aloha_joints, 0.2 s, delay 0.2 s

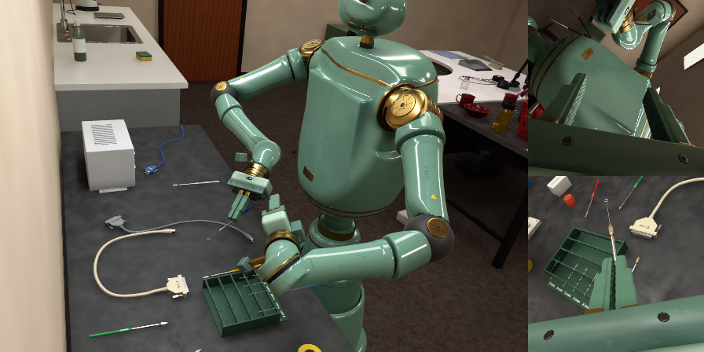R joints 69 17 -108 113 18 -70 -68, 406 89 160, 62 56 -54, 61 -78 -12, 2. L joints 39 57 -40 79 -78 127 -27, 374 276 289, -39 -91 -10, 35 -25 90, 65. Torso joints 407. Camera 760 968 816, -38 -79 -49, -92 37 11
[0.683, 0.999, -0.704, 1.382, -1.363, 2.220, -0.468, 0.59, 1.201, 0.291, -1.887, 1.972, 0.312, -1.228, -1.186, 0.02, 0.407]

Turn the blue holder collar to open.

[0.659, 0.985, -0.690, 1.430, -1.361, 2.158, -0.509, 0.44, 1.351, 0.384, -1.949, 2.098, 0.221, -0.884, -1.332, 0.00, 0.407]
